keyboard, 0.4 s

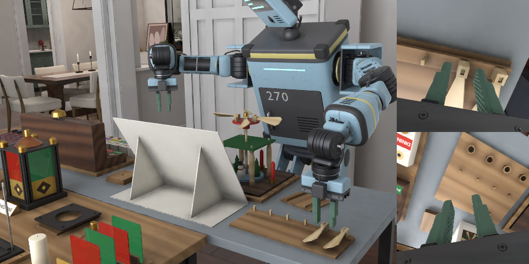R -147 318 1732, 0 100 0, 100 0 -1, 26. L 309 506 1067, 2 100 3, 76 0 -64, 32. Base. Camera 551, -1 24 97, 100 4 0

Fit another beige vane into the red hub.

L> f12 w1
